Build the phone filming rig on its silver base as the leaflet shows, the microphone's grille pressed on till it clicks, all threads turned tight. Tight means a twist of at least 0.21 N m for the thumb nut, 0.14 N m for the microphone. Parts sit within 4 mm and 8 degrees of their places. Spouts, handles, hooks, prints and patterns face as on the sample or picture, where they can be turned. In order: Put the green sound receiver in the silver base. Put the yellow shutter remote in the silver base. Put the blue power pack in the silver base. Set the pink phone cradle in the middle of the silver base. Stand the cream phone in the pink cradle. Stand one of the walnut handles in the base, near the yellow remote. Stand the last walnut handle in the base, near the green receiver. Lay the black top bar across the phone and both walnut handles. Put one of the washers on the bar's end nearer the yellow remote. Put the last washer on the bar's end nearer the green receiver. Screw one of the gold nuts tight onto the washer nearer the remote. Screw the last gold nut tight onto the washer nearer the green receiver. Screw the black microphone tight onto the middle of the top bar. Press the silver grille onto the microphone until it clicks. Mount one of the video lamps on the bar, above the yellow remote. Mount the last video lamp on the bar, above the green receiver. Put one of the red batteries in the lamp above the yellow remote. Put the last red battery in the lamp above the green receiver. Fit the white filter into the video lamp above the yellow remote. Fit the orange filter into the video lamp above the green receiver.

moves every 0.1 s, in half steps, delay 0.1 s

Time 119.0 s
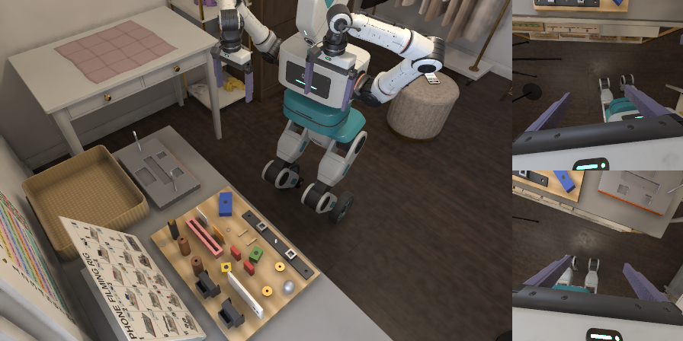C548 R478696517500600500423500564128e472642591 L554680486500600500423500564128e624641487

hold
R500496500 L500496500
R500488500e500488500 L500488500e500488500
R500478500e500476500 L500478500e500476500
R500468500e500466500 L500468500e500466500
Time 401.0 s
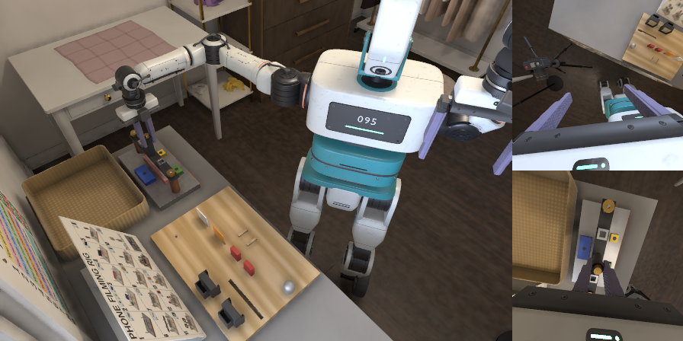C548 R402722481501600500585500553025e464656524 L600633372500600500405500531128e664593399

R501500499501608501500e500504503
R501500499500608500500
R501500499500608500500
R501500499500608500500e501496501
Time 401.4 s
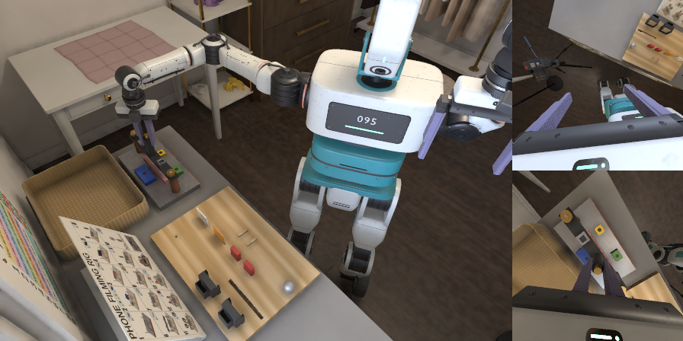C548 R402722481500600500596500474025e464656524 L600633372500600500405500531128e664593399

R501500499500608500500
R501500499500608500500e499506501
R501500499500608500500
R501500499500608500500
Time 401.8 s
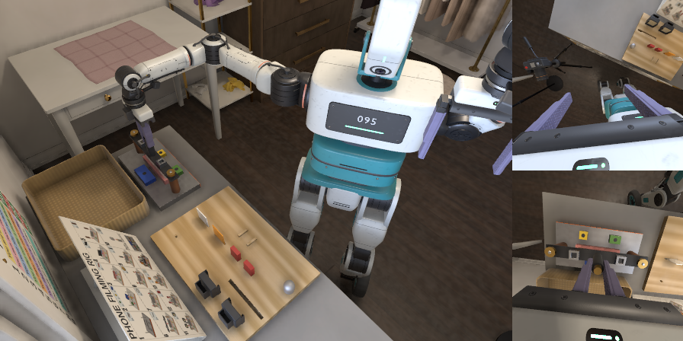C548 R402722481500600500547500412025e464656524 L599633372500600500405500531128e664593399

R501500499500608500500e501498501
R503500497500608500500
R503500497500608500500e499506501
R503500497500608500500
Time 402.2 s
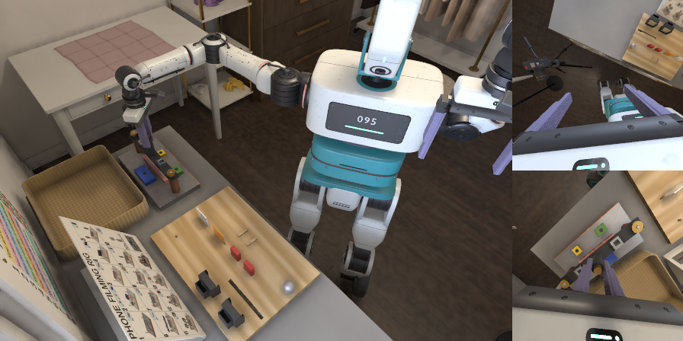C548 R402722481500600500477500403025e464655524 L599633372500600500405500531128e664593399

R503500497500608500500
R503500497500594500500e497502500
R503500497500574500500
R501500496500564500500
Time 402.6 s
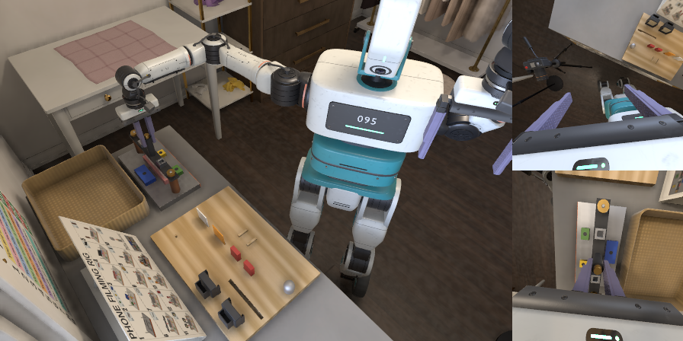C548 R402722481500600500414500449025e464656524 L599633372500600500405500531128e664593399

R501500496500560500500
R501500496499560499500
R501500496499560499500e500504500
R501500499500562500500
